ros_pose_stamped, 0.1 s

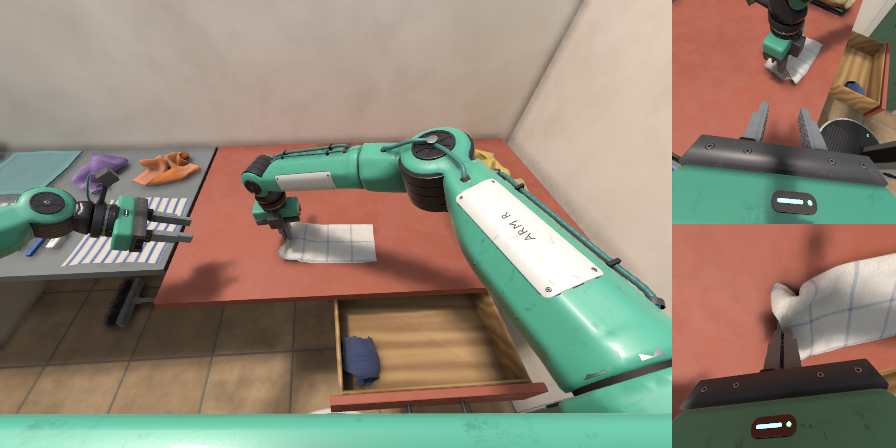R 612 137 861, 0 -13 -99, 2 -99 13, 2. L 519 332 993, 32 -76 -57, -92 -39 0, 41. Base. Head 0 48. Camera 134 3 1442, 67 0 -75, 0 -100 0
right_pose: {position: {x: 0.6118, y: 0.1368, z: 0.8609}, orientation: {x: 0.998, y: 0.008, z: -0.001, w: 0.067}}
right_gripper: {position: 0.0021}
left_pose: {position: {x: 0.5190, y: 0.3321, z: 0.9931}, orientation: {x: 0.738, y: -0.491, z: 0.386, w: 0.256}}
left_gripper: {position: 0.0408}
base: {forward: 0.0000, left: 0.0000, turn_left: 0.000}
head: {pan: -0.001, tilt: 0.839}

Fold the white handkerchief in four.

right_pose: {position: {x: 0.6109, y: 0.1372, z: 0.8593}, orientation: {x: 0.998, y: 0.008, z: 0.000, w: 0.069}}
right_gripper: {position: 0.0000}
left_pose: {position: {x: 0.5189, y: 0.3322, z: 0.9928}, orientation: {x: 0.738, y: -0.490, z: 0.387, w: 0.255}}
base: {forward: 0.0000, left: 0.0001, turn_left: 0.000}
head: {pan: -0.003, tilt: 0.839}
